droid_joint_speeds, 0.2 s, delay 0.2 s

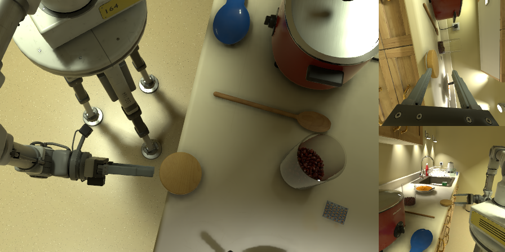R joints 45 74 2 110 83 84 -79, 435 -56 49, 59 80 -7, 23 -8 97, 52. Torso joints 437. Camera 601 -49 972, -22 13 -97, 53 85 0

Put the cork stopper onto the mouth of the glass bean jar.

[0.03, 0.21, 0.01, -0.26, -0.14, 0.10, -0.24, 0.35, 0.000]
